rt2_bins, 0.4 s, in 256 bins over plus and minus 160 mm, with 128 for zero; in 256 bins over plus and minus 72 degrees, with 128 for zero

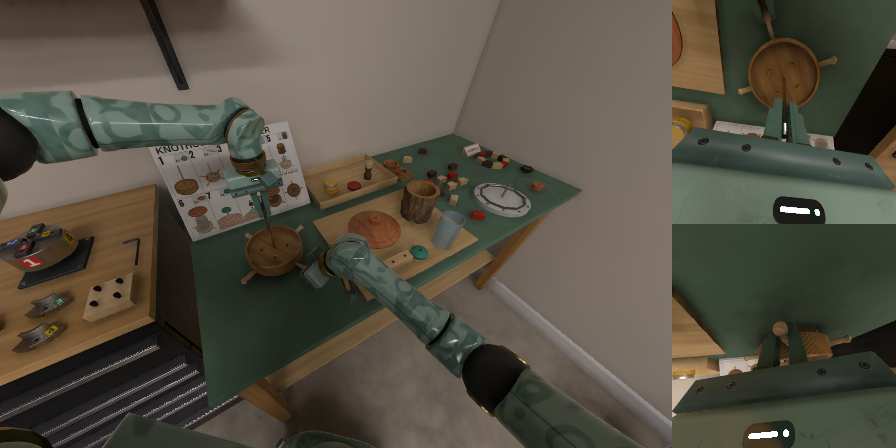R 480 156 35, 26 57 -77, -91 41 0, 12. L 531 270 188, 0 1 -100, -60 80 0, 8. Base. Camera 148 15 554, 71 13 -70, 18 -98 0

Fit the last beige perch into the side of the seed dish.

0 124 120 128 128 128 128 255 129 131 128 128 128 128 255 128 128 128
